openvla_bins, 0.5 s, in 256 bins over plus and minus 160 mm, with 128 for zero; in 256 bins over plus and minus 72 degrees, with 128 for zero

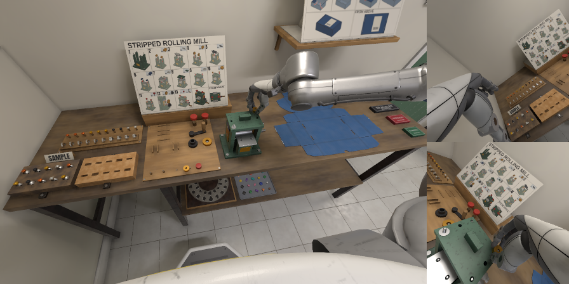R 164 -128 652, 0 63 78, -52 -67 54, 12, tips 16 37 133, 27 61 134, 6 70 134, -11 46 60. L -569 -74 260, 0 62 78, 16 77 -62, 104, tips 9 10 133, 25 -112 135, 6 -113 135, -11 -113 131. Base. Head -9 51. Camera 603, 0 -62 -78

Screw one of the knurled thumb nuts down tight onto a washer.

128 128 128 128 105 99 39 124 97 143 133 142 133 128 142 134 128 127 128 128 128 128 128 128 128 255 128 128 128 128 128 128 128 128 128 128 128 128 128 128 128 128 128
